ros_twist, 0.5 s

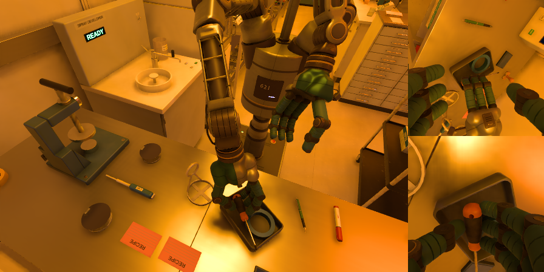R 878 61 68, 8 30 -95, -56 80 21, 27, tips 0 -33 231, 37 17 234, 0 22 234, -37 19 234. L 677 166 268, 58 2 -81, 68 54 50, 110, tips 0 71 232, 37 -67 235, 0 -67 234, -37 -67 235. Camera 1271 74 782, -65 -28 -71, -41 91 2

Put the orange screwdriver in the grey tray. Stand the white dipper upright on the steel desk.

right_twist: {linear: {x: 0.002, y: -0.001, z: -0.031}, angular: {x: 0.00, y: 0.00, z: 0.00}}
right_gripper: {position: 0.012}
right_thumb: {thumb_x: 0.000, thumb_y: 0.000, thumb_z: 0.000}
right_index: {index_x: 0.000, index_y: 0.000, index_z: 0.000}
right_middle: {middle_x: 0.000, middle_y: 0.000, middle_z: 0.000}
right_ring: {ring_x: 0.000, ring_y: 0.000, ring_z: 0.000}
left_twist: {linear: {x: 0.001, y: -0.001, z: 0.001}, angular: {x: 0.00, y: 0.00, z: 0.00}}
left_gripper: {position: 0.110}
left_thumb: {thumb_x: 0.000, thumb_y: 0.000, thumb_z: 0.000}
left_index: {index_x: 0.000, index_y: 0.000, index_z: 0.000}
left_middle: {middle_x: 0.000, middle_y: 0.000, middle_z: 0.000}
left_ring: {ring_x: 0.000, ring_y: 0.000, ring_z: 0.000}
